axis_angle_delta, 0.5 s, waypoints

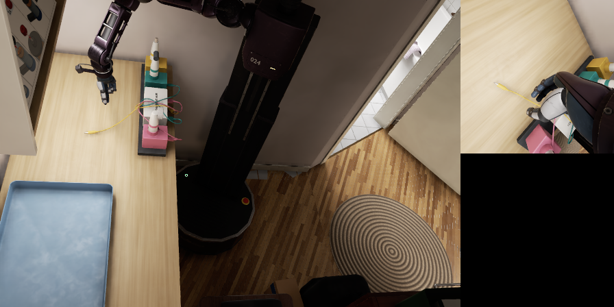R 273 -503 151, 45 41 -79, -72 -35 -59, 20, tips 12 23 105, 20 56 105, 5 56 105, -9 34 55, -18 33 50. Base. Camera 1213 37 1290, -64 -2 -77, -32 92 24

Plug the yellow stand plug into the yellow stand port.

position: 4.4 -2.1 -2.3; rotation: -0.77 0.62 0.16 29.4; gripper: 2.0; thumb: 0.0 0.0 0.0; little: 0.0 0.0 0.0
base: 0.0 0.0 0.0
